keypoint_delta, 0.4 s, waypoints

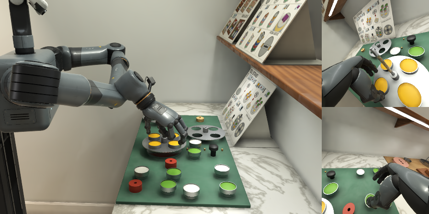R 40 397 924, 21 94 27, 80 0 -60, 51, tips 17 13 124, 27 80 125, 6 81 125, -13 40 66. L -24 464 1164, 1 100 -4, -70 -2 -72, 56, tips 17 -10 124, 27 -82 125, 6 -83 125, -13 -41 61. Base. Camera 561, 0 31 95, 100 0 0

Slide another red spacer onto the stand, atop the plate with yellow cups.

R498581568486499502501499508t500500500i500500500m500500499r500500500 L576477557494498490531497455t500500500i500500500m500500500r500501505 B500500500
